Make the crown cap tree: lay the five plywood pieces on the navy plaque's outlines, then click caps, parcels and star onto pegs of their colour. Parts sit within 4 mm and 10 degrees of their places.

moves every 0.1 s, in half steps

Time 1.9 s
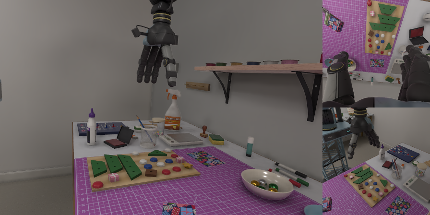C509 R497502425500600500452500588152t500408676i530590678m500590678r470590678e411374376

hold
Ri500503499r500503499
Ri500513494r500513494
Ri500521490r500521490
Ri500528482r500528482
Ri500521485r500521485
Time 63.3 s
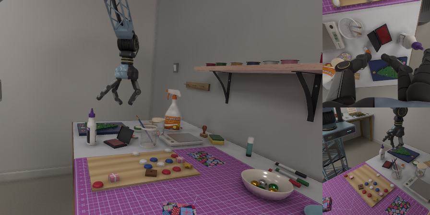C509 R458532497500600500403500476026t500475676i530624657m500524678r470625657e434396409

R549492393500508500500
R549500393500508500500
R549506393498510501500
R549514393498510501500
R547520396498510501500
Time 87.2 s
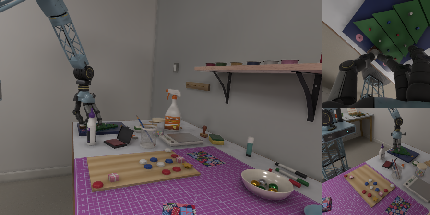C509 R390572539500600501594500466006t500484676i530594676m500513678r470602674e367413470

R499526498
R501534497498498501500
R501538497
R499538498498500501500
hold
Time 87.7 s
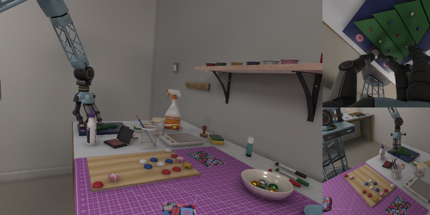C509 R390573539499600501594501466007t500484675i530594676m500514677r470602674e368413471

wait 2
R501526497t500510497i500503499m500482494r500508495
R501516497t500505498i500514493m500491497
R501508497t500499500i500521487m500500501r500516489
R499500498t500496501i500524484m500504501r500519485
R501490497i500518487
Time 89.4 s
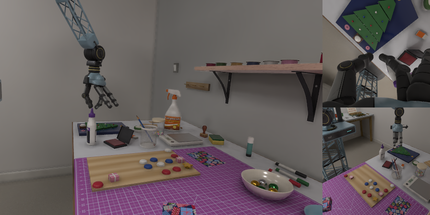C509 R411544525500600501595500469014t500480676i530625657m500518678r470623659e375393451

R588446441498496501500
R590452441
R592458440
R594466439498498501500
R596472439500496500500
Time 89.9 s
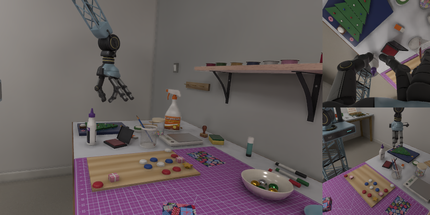C509 R433532511500600500596500471014t500480676i530625657m500518678r470623659e385386439

R597478436500496500500
R597484436
R599490437498498501500
R599496437500496500500
R599504436
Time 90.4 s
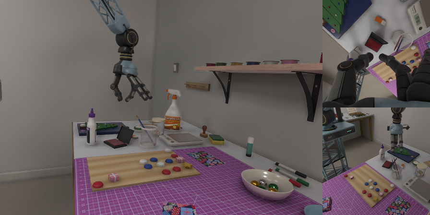C509 R458529495499600500596501474014t500480676i530625657m500518678r470623659e396385432

R599510436499498498500
R597518436499498498500
R596524439499496498500
R596532439
R594538439500498500500
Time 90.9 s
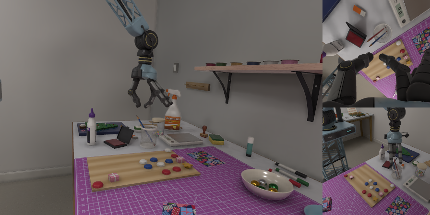C509 R480532481500600500597500476014t500480676i530625657m500518678r470623659e410390429

R590548441500498500500
R589554443500496500500
R583562445
R580570448499498498500
R573576453499498498500
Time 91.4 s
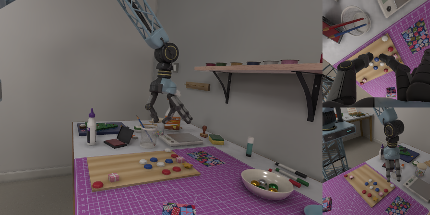C509 R502546467499600500598501479014t500480676i530625657m500518678r470623659e428401427

R567582454501496497500
R559586461
R548584467501498497500
R535572478
R525558485
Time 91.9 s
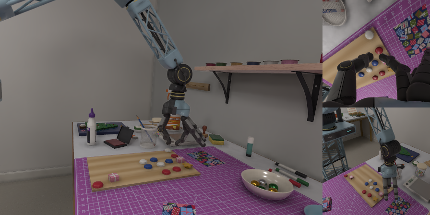C509 R518568457499600500598501481014t500480676i530625657m500518678r470623659e444416427

R515540489
R508524493
R504510499
hold
hold
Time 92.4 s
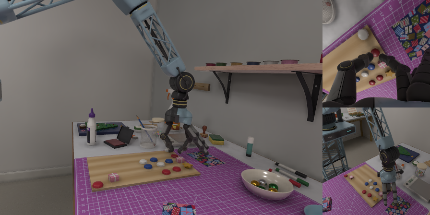C509 R520574456500600500598500481014t500480676i530625657m500518678r470623659e447420427

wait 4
R500498500
hold
hold
hold
R500502500500498500500
R500506500
R501510497
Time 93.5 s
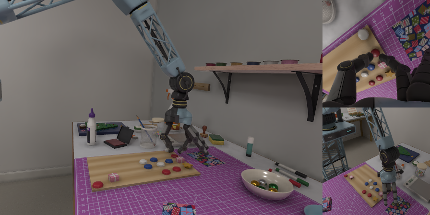C509 R520574456500600500598500482014t500480676i530625657m500518678r470623659e447420427

R501512497
R500512500
R498512501
R500512500
R499510498
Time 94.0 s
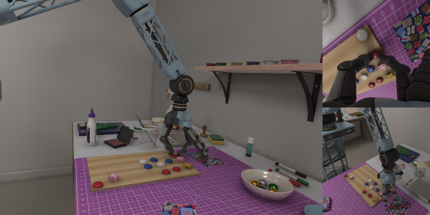C509 R520577456500600500598500482014t500480675i530625657m500518678r470623659e448422427

R500498500
Rt500500501
hold
hold
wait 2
Rt500503500m500497500r500502498
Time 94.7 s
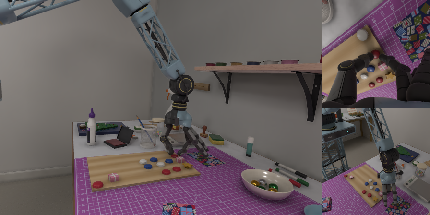C509 R520576456500600500598500482014t500481676i530625657m500518678r470623659e448422427

Rt500505500m500495500
Rt500506500
Rt500506499m500495500
Rt500506500m500499500
Rt500501500
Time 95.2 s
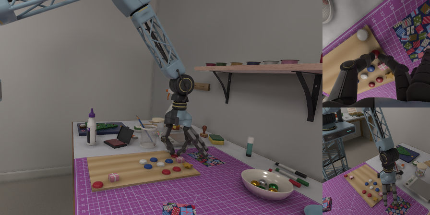C509 R520576456500600500598500482006t500485676i530625657m500515679r470622660e448421427

Rt500504499i500498501m500494498r500502498
Rt500505497i500494505m500491496r500499501
R502500499i500493506r500497503
R500494500i500493506m500490496r500496503
R498482501t500506497i500492506m500489496r500495504
R494468502t500507497i500492506m500488495r500494505
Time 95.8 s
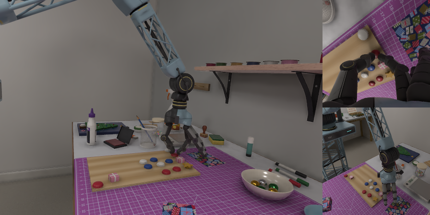C509 R520575456500600500598500482006t500485676i530616664m500514678r470617663e447421427

R492454507t500508497i500492505m500487495r500492506
R487440513i500492505
R479428520500498500500i500492505
R468418525498494501500i500492505
R456412533499494503500i500492505r500501499
